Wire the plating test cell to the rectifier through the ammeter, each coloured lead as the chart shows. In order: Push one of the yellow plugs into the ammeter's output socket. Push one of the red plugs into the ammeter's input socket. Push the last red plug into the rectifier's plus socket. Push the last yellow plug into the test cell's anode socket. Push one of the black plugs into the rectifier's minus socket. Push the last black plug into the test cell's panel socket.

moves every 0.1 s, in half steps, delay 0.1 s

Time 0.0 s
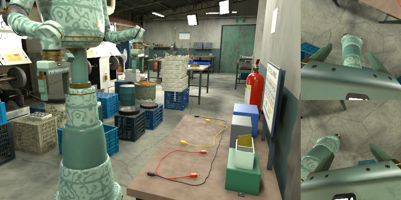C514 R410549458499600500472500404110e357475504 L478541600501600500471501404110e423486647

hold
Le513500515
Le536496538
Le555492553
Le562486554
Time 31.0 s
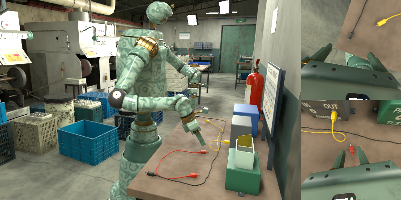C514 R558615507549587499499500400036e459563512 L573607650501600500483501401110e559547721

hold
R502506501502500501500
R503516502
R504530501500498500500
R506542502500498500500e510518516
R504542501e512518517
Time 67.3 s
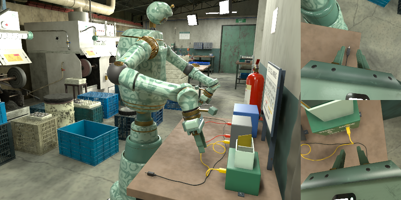C514 R547600456532594488464500407036e463530487 L579616652455587521542500591036e570550702

L501538493
L501540496498496499500
L501536498
L500526500
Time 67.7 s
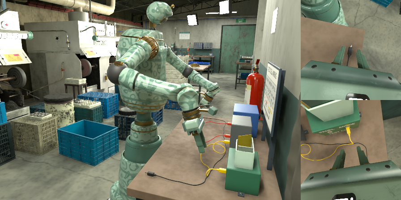C514 R547600456532594488464500407036e463530487 L579623651454587520540500592036e568554699

L498516499
hold
L500502500
L500502500500500500464
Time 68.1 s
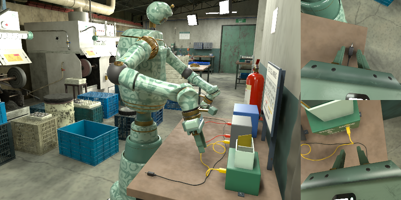C514 R546600456532594488464500407036e463530487 L579627651455587520540500592036e567556697

hold
hold
hold
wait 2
R497498500500496500500 L498496499
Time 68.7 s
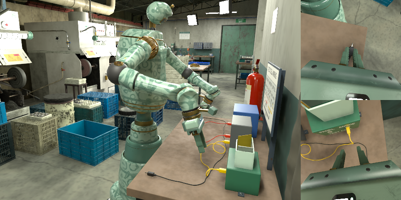C514 R546600456532594488464500407036e463530487 L579627651455587520540500592013e567556697

R493498499500490497500 L498490499500498500500
R487498500500484497500 L500480500500492500500
R482500504500478497500 L498474499500484500500
R478498506500470497500 L498472499500476500500
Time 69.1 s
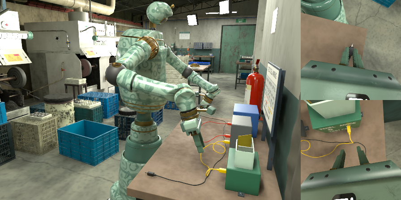C514 R545599456534594491473500404036e461532489 L579624651454587518536500593013e567555698

R475498503500466497500 L498472496500470500500
R473498502500464497500 L501474493500466500500
R473500505500464497500 L503480490499464502500
R473500505500464497500 L505486487499464502500
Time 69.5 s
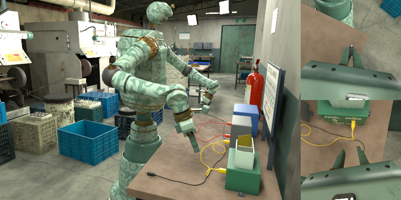C514 R539599456538593500498500400036e457534491 L579619649451587507514500599013e568552703

R472498503500464497500 L508492483500462500500
R471498505500464497500 L510496480500462500500
R471498505500464497500 L513498477500464500500
R472500503501464498500 L514500475500464500500
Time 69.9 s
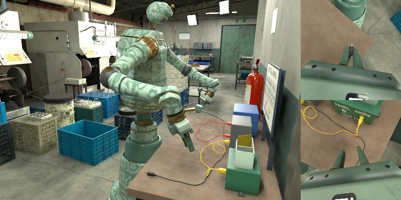C514 R534599457538592509522500402036e454536494 L581617646451587494489500599013e567551706

R472500503501464498500 L514500475500464500500
R472498503501464498500 L514500475500462500500
R471498505502464497500 L514500478500464500500
R472498503502464497500 L514500478500464500500
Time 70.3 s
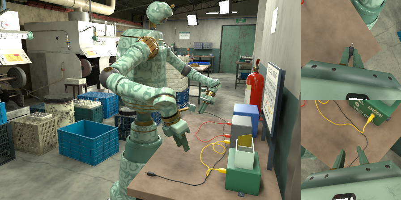C514 R527599458536591521550500413036e454537494 L584618640455587480459500591013e566552706

R472498503501464498500 L516498477498462499500
R472498503501466498500 L516498477498462499500
R469498504501466498500 L516500477500464500500
R469498504501464498500 L516500477500464500500
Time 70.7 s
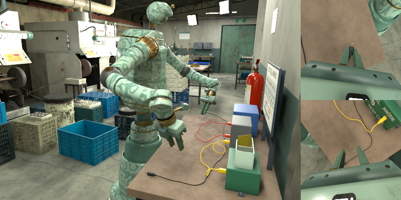C514 R522598459531590530569500427036e455536494 L587617636461587469438500579013e564553708

R469498504501464498500 L516498477500464500500
R469500504503464500500 L516498480500464500500
R468498503503464500500 L517500478500462500500
R470498502504464498500 L517500478500462500500
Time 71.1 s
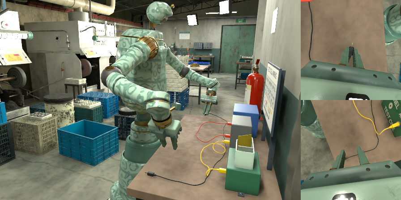C514 R515598460523589538586500448036e456535493 L591617631471587460419500559013e563554708

R469498504504464498500 L517498478498464499500
R468498503503466500500 L516498480498464499500
R468498503502466501500 L516500480500464500500
R468498503503464500500 L517500478500464500500
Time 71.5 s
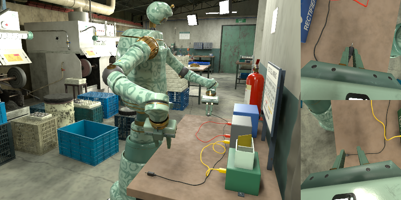C514 R508598460511588546597500476036e458534491 L595617625485587452405500531013e562555709

R469500501503464500500 L517500478500462500500
R472500501503468500500 L518500481500464500500
R476498501502472501500 L518498481500464500500
R482498501502482501500 L516498482500464500500
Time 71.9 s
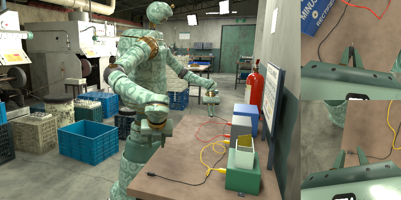C514 R502598461501587549600500499036e459533490 L598618621496587450400500507013e561557708

R487498500500488500500 L516500482500462500500e489518489
R494500501500494500500 L516500480500462500500
L518500481500464500500
L518500481500464500500
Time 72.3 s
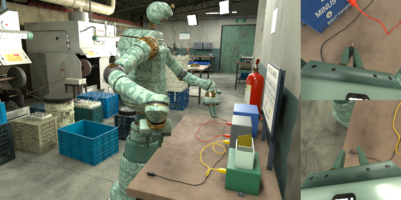C514 R499598461495587549600500509036e459533490 L602618616512587451403500476013e559560705

L516500482500462500500
L515498484500462500500
L517498485501462498500
L516500482501464498500
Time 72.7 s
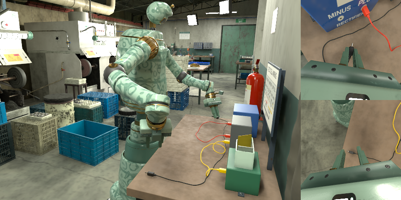C514 R499598461495587549600500509036e459532490 L606617613525587456413500451013e558563701

L516500482500464500500
L517500485500464500500
L517500485500464500500
L515500484500462500500
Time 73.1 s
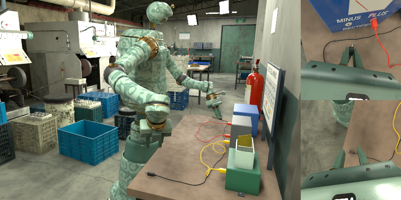C514 R499598461495587549600500509036e459532490 L610618609535587465430500429013e556567693

L515500484500462500500
L512498484500464500500
L514498485500468500500
L513500487500474500500
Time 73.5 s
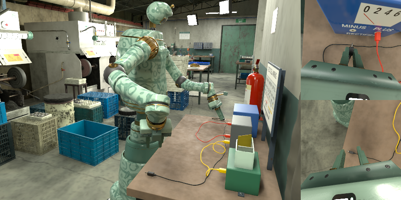C514 R499598461495587549600500509036e459532490 L613617605543587475452499413013e554571684

L510500490501480498500
L508498496501488498500
L505498497500494500500
L503500500
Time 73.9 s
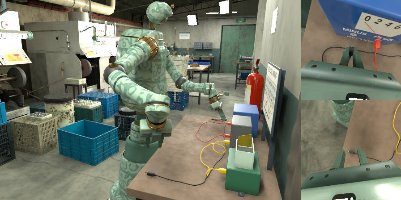C514 R499598461495587549600500509036e459533490 L615617603547586481463500407013e553571677

hold
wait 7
R499498502
hold
hold
